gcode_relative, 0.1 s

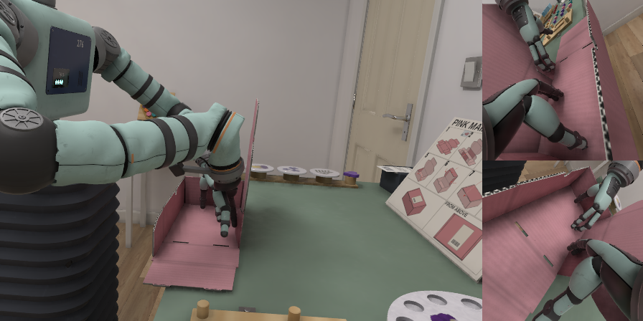R 469 -179 841, 18 -26 -95, 5 96 -26, 81, tips 13 -25 95, 18 102 96, 4 103 97. L 425 -4 813, 1 -1 -100, -56 83 -2, 79, tips 13 5 104, 18 -86 105, 3 -87 104. Base. Camera 480 -812 1117, 1 98 -21, 100 1 8

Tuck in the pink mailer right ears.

T1 G91 G1 X-6.8 Y-8.3 Z0.0 A0.2 B1.7 C-0.5 S80.6
T2 G91 G1 X0.0 Y0.0 Z0.0 A0.0 B0.0 C0.0 S75.8
